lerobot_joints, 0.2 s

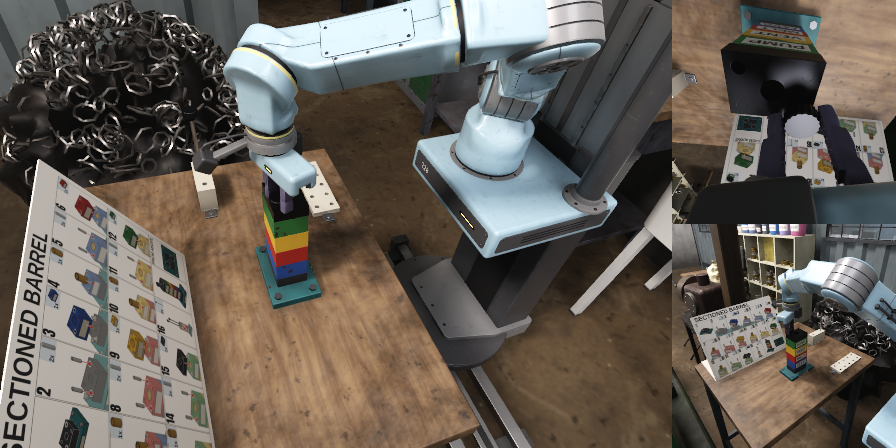R joints -52 52 -68 89 24 87 112, 593 137 225, 0 0 -100, -33 95 0, 29. Torso joints 538. Base. Camera 707 621 667, -29 -63 -72, -93 35 7
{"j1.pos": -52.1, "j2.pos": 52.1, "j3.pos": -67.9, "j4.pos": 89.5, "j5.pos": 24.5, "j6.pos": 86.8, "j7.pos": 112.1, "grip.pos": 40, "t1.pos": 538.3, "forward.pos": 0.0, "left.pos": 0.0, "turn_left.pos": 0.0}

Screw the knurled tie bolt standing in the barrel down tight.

{"j1.pos": -54.7, "j2.pos": 56.2, "j3.pos": -74.8, "j4.pos": 90.9, "j5.pos": 28.0, "j6.pos": 91.8, "j7.pos": 130.7, "grip.pos": 27, "t1.pos": 538.6, "forward.pos": 0.0, "left.pos": 0.2, "turn_left.pos": 0.0}
